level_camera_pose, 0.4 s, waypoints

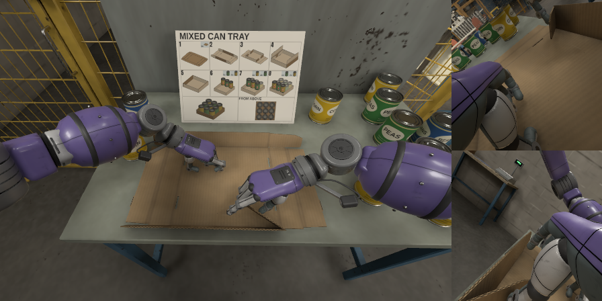R 50 428 183, -44 89 -11, -87 -45 -21, 50, tips 14 2 124, 15 91 126, 6 43 74, -10 40 66. L -55 498 335, 16 99 -1, -98 16 12, 29, tips 16 -16 107, 16 -78 107, 6 -43 74, -10 -40 66. Base. Head 1 50. Camera 1352, 0 77 64, 100 0 0
R513607296456589489413455479050t500500500i500500500m500500500r500500500 L486625334516599499402516512029t500500500i500500500m500500500r500500500 B500500500 E500500

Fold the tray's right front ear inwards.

R512607296456589489413455479048t501502500 L486627334517598498402517512031t499502500i500499501
